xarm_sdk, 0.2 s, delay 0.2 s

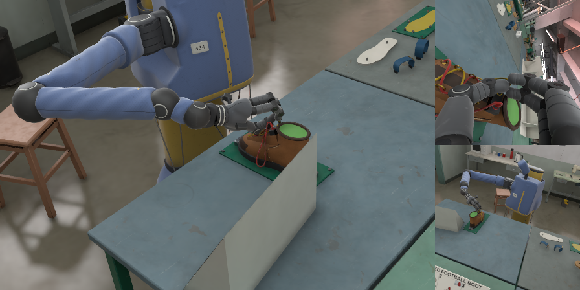R 752 -106 962, 9 94 -33, 38 27 88, 0, tips 0 -8 159, 15 10 159, -15 7 161. Base. Camera 1942 -880 1911, -73 35 -59, 49 87 -9
arm.set_servo_cartesian([751.7, -106.0, 962.4, 110.4, -19.6, 167.3])
arm.set_gripper_position(0)
arm.move_thumb(0.0, -7.9, 158.8)
arm.move_index(15.2, 9.8, 158.9)
arm.move_middle(-15.2, 7.3, 160.8)
base.move(0.0, 0.0, 0.0)

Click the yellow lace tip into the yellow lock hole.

arm.set_servo_cartesian([752.6, -107.7, 961.2, 110.3, -19.7, 167.3])
arm.move_thumb(0.0, -5.4, 157.4)
arm.move_index(15.2, 9.7, 159.0)
arm.move_middle(-15.2, 3.4, 159.0)
base.move(0.0, -0.1, 0.0)
